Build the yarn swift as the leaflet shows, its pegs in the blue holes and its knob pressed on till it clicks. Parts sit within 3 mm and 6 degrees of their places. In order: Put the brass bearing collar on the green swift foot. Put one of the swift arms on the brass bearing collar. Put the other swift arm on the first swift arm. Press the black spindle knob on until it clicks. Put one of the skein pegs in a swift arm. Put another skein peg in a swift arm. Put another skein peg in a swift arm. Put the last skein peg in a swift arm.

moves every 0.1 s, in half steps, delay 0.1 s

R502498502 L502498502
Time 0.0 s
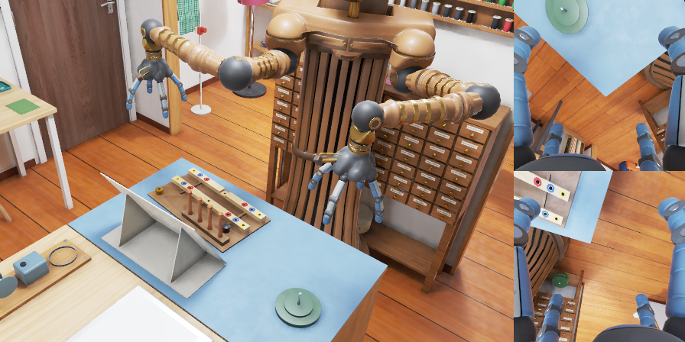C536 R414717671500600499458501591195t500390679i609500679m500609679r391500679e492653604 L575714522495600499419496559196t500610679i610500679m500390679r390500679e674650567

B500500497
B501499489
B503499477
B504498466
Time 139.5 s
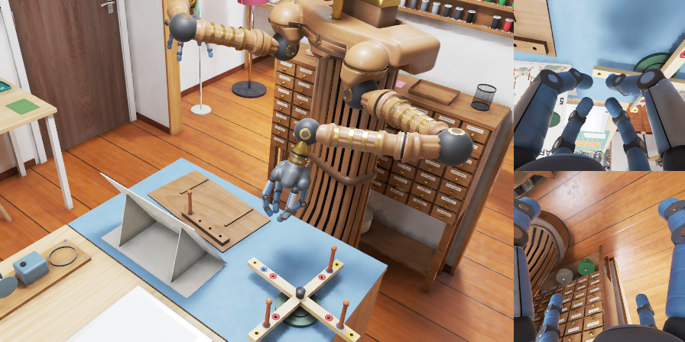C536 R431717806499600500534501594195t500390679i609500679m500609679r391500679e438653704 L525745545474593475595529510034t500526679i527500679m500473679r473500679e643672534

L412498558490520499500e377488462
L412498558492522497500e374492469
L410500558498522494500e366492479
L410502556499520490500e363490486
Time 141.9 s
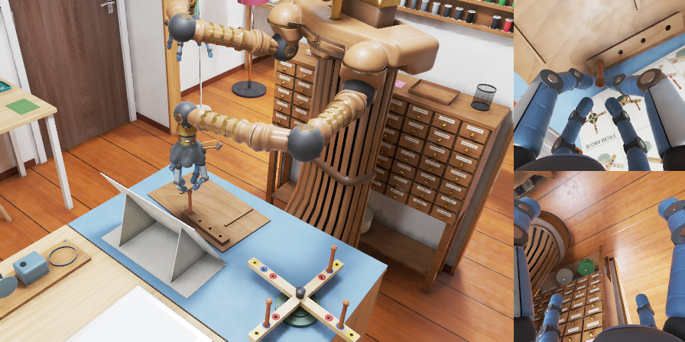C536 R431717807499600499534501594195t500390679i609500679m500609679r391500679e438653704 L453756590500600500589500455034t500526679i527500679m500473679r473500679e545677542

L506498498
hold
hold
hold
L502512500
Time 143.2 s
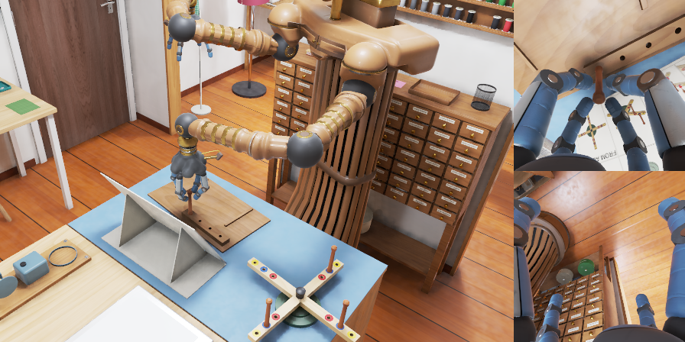C536 R431717807499600499534501594195t500390679i609500679m500609679r391500679e438653704 L453767590500600500589500455034t500526679i527500679m500473679r473500679e545683542

hold
L504498500
hold
Lt500497500i498500500m500503500r503500500
Lt500492500i492500500m500509500r509500500
Lt500488500i489500500m500513500r513500500
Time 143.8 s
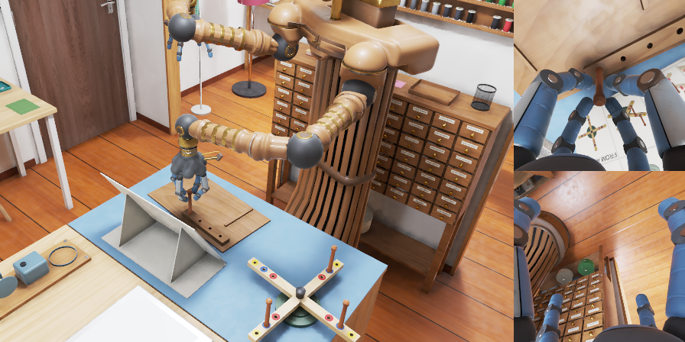C536 R431717807499600499534501594195t500390679i609500679m500609679r391500679e438653704 L453767590500600500589500455031t500525679i526500679m500475679r475500679e545683542

Lt500489500i488500500r509500499
Lt500495500i495500500r507500499
Lm500503499r503500499
Lt500495496i493500495m500510494r509500495
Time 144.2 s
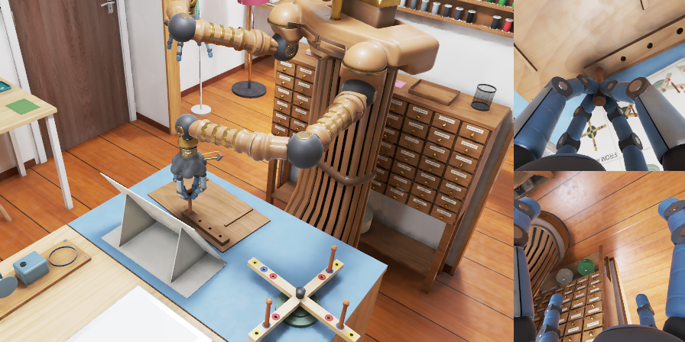C536 R431717807499600499534501594195t500390679i609500679m500609679r391500679e438653704 L453767590500600500589500455010t500514679i515500679m500485680r485500679e545683542

Lt500490494i487500492m500516491r515500492
Lt500489494i485500491m499517490r516500491
Lt500491495i488500493m499515491r514500492
Lm499514492
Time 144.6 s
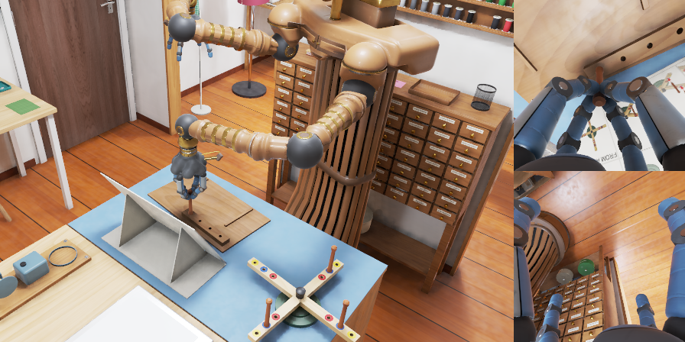C536 R431717807499600499534501594195t500390679i609500679m500609679r391500679e438653704 L453767590500600500589500455006t500513678i514501677m501487678r487500678e545683542

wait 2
L504474500
L506452496500498502500
L521444481495494510500
L538452465487492517500t500490494i487500492m499515491r515500491e554462472
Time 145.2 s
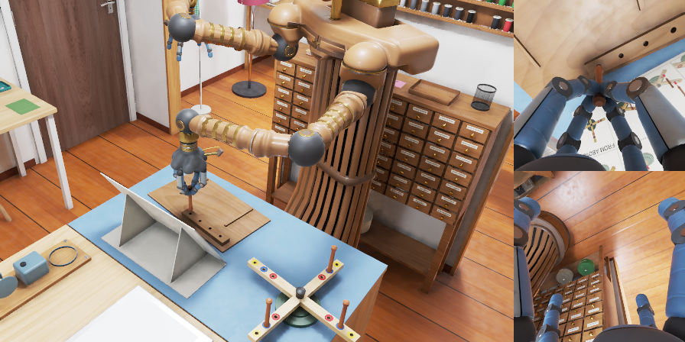C536 R431717807499600499534501594195t500390679i609500679m500609679r391500679e438653704 L454759588497600498590502456006t500513678i513501677m501487678r487500678e549679540

L551464452484488523500t500491495i488500493m499514492r514501492e572464467
L557478448482486527500e588474464
L558484446482486529500
L558484446482486529500t500489494i486500492m499516490r516500491
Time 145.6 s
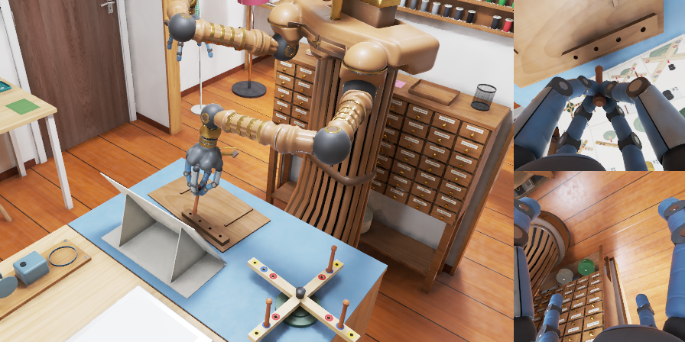C536 R431717807499600499534501594195t500390679i609500679m500609679r391500679e438653704 L466753575475595482592517465006t500513678i513501677m501487678r487500678e568673532

L560484444484486531500t500491495i489500494m499514492r514500492
L564486439486486531500e609506478
L569484431490484529500e619506484
L575482425494482524500e628512489
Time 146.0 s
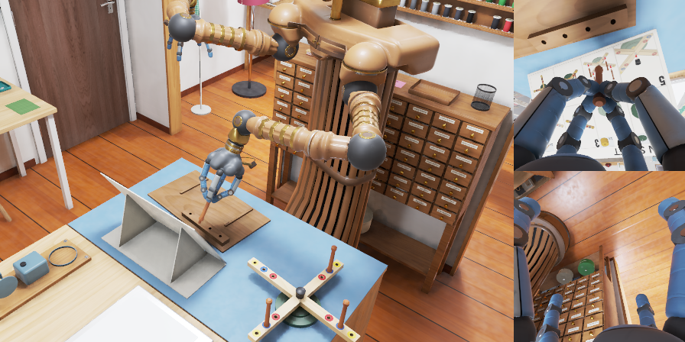C536 R431717807499600499534501594195t500390679i609500679m500609679r391500679e438653704 L478749562459586471590533472006t500513678i513501677m501487678r487500678e593673527

L577484422501482516500e626514497
L575486421507482508500e613504506
L573488419514482497500e597492511
L571486421521482488500e581484512
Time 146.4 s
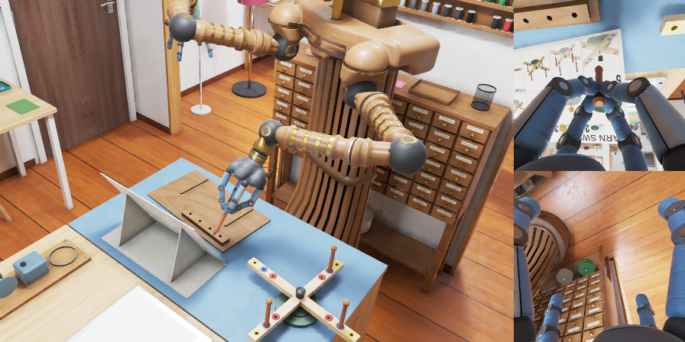C536 R432717807499600500534501594195t500390679i609500679m500609679r391500679e438654704 L494747545458585469591540486006t500513678i513501677m501487678r487500678e619674527

L565488427525482482500t500490494i487500493m498515491r515501491e553476510
L558492434524484476500e523474506
L552494438524486474500t501488493i485500492m499517490r517501490e502474504
L548494443524486474500t501487492i484500490m499519488r519500488e490482501
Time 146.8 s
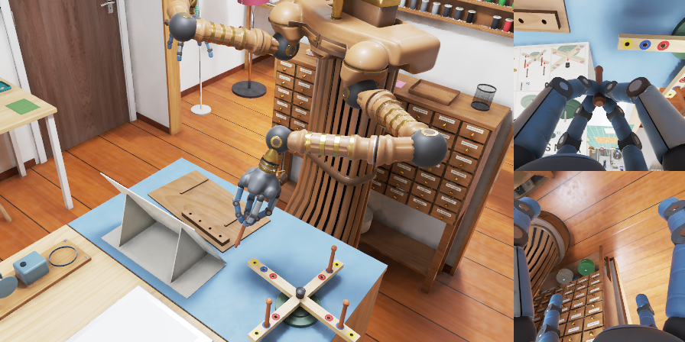C536 R431717806499600499534501594195t500390679i609500679m500609679r391500679e438653704 L507745530475595482596526504006t500513678i513501678m500487678r487500678e628668530

L548492445522486474500t501486491i483500489m499520487r520500487e484480499
L546494447522486472500
L543504453518488475500
L533518462515490481500
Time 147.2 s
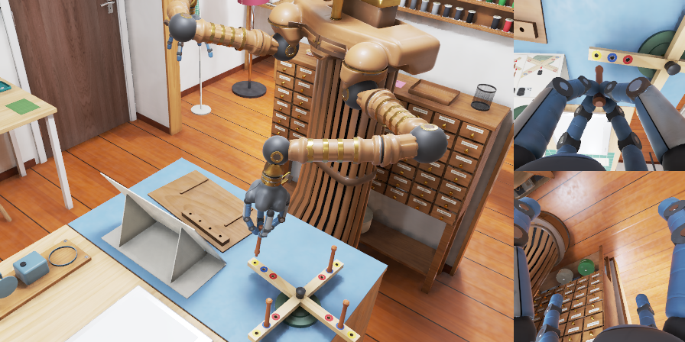C536 R431717806499600500534501594195t500390679i609500679m500609679r391500679e438653704 L518745518495600496598506517006t500512678i513500677m500487678r488500678e626666529

L519530479507494487500t501489494i486501492m499517490r517501490
L508534495t501490494i488501493m499515491r515501491
L502522504t501491495i489501494m499514492r514501492e490510497
Le492500499
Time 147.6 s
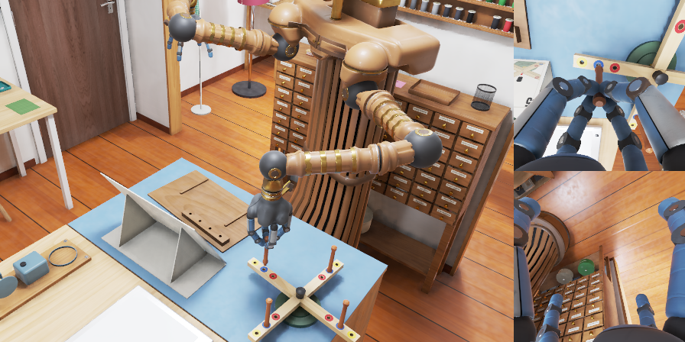C536 R431717806499600500534501594195t500390679i609500679m500609679r391500679e438653704 L520752515500600500598500519006t500513678i513501677m500487678r487500678e624669529

L500498502500500500500
hold
hold
L502498502
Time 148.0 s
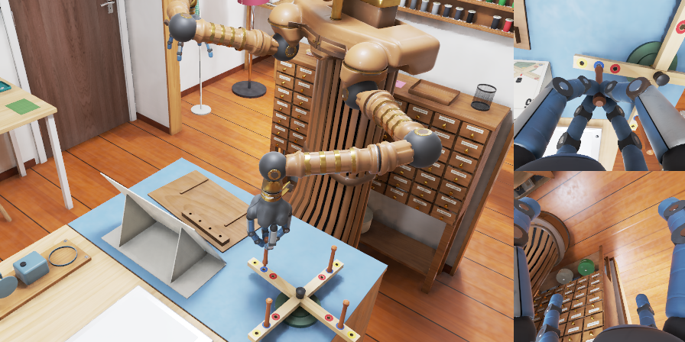C536 R431717806499600500534501594195t500390679i609500679m500609679r391500679e438653704 L520752515500600500598500519006t500513678i513501678m500487678r487500678e623669528

hold
L500496504
hold
hold
hold
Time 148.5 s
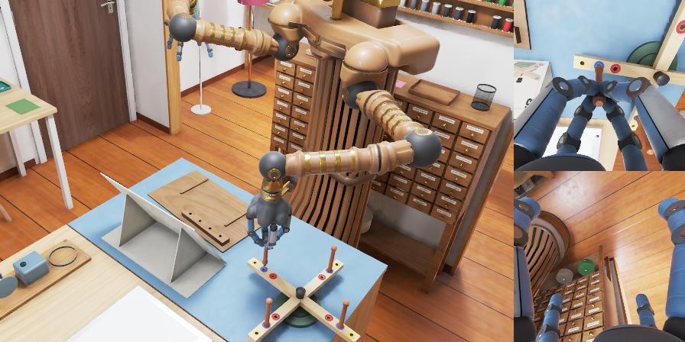C536 R431717806499600500534501594195t500390679i609500679m500609679r391500679e438653704 L520752516500600500598500519006t500513678i513501678m500487678r487500678e623669528

L502502502
L500506500
L500508500
L500508500
L502506502
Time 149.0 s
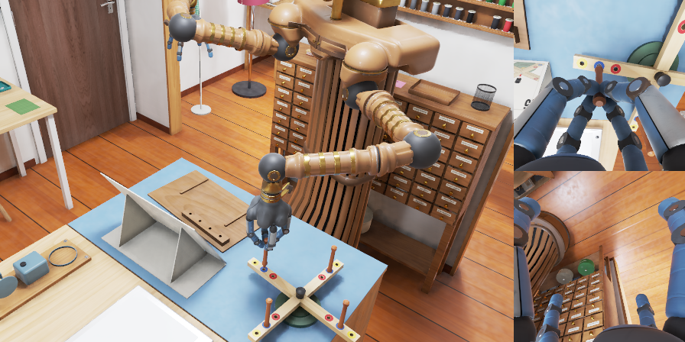C536 R431717806499600500534501594195t500390679i609500679m500609679r391500679e438653704 L520753515500600500598500519006t500513678i513501678m500487678r487500678e623670528

L502504502
hold
hold
hold
